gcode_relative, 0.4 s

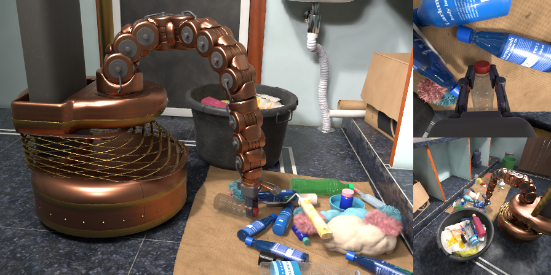R 531 -71 47, 8 19 -98, -39 -90 -21, 30. Camera 498 -1346 808, -10 93 -36, 99 11 2

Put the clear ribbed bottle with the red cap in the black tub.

G91 G1 X-1.1 Y-2.3 Z64.3 A-0.1 B-0.3 C0.2 S26.4
